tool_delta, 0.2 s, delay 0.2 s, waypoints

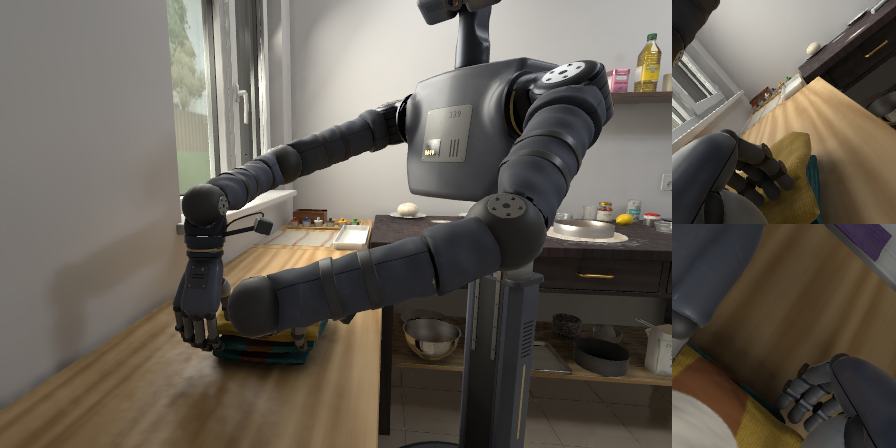R -202 299 634, 7 87 49, -11 50 -86, 44, tips 15 19 124, 21 80 125, 4 75 125, -13 75 122, -27 77 109. L -53 293 617, 7 87 49, -11 50 -86, 41, tips 15 -19 124, 21 -75 126, 4 -74 125, -12 -75 121, -28 -77 109. Base. Camera 1206, 0 17 99, 100 0 0

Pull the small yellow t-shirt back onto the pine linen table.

R500501495498500500497t500500500i500494500m500500500r500499500l500499500 L500502496499500500501t500500500i500500500m500500500r500500500l500500501 B500500500
